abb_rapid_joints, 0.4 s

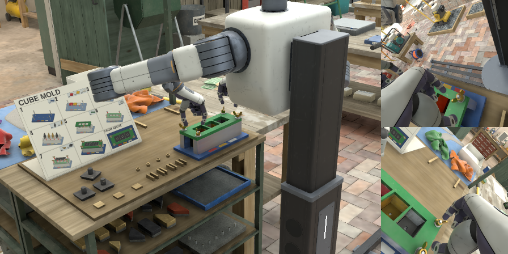R joints 9 48 -31 135 23 -79 41, 420 -193 153, 1 0 -100, 98 19 1, 29, tips 15 16 124, 15 77 126, 7 44 74, -10 41 66, -21 39 59. L joints 71 32 -93 102 105 -62 -66, 390 18 145, 0 0 -100, 61 79 0, 29, tips 15 -16 124, 15 -77 126, 6 -44 75, -10 -40 66, -21 -39 60. Torso joints 817. Base. Camera -837 1092 861, 69 -59 -41, -67 -75 -4
T_ROB_R: MoveAbsJ [8.9,47.6,-31.4,134.8,22.7,-78.8,41.4], vmax, fine, tool0;
T_ROB_R: g_MoveTo 29.0;
T_ROB_R: Set_thumb [14.8,16.2,124.2];
T_ROB_R: Set_index [15.3,76.8,125.5];
T_ROB_R: Set_middle [6.5,43.6,73.8];
T_ROB_R: Set_ring [-9.8,40.7,66.1];
T_ROB_R: Set_little [-21.4,38.8,59.2];
T_ROB_L: MoveAbsJ [70.6,31.6,-92.8,102.2,104.8,-62.4,-66.3], vmax, fine, tool0;
T_ROB_L: g_MoveTo 29.2;
T_ROB_L: Set_thumb [14.6,-16.2,124.3];
T_ROB_L: Set_index [14.7,-76.9,125.7];
T_ROB_L: Set_middle [6.4,-43.8,74.6];
T_ROB_L: Set_ring [-10.0,-39.9,66.1];
T_ROB_L: Set_little [-21.1,-38.7,59.9];
Set_torso [816.9];
Set_base [0.0,0.0,0.0];

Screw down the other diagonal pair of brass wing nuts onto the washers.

T_ROB_R: MoveAbsJ [8.5,62.9,-31.7,135.3,47.4,-58.6,14.5], vmax, fine, tool0;
T_ROB_R: Set_thumb [15.1,16.8,124.2];
T_ROB_R: Set_index [15.3,76.4,125.5];
T_ROB_R: Set_ring [-9.8,40.7,65.6];
T_ROB_R: Set_little [-21.2,38.7,59.2];
T_ROB_L: MoveAbsJ [70.5,38.4,-94.7,110.3,86.5,-45.6,-28.1], vmax, fine, tool0;
T_ROB_L: g_MoveTo 29.0;
T_ROB_L: Set_thumb [14.7,-16.1,124.3];
T_ROB_L: Set_index [14.5,-77.1,125.7];
T_ROB_L: Set_middle [6.2,-43.7,74.2];
T_ROB_L: Set_ring [-10.1,-40.0,65.8];
T_ROB_L: Set_little [-21.1,-39.1,59.6];
Set_base [0.0,-0.1,0.0];
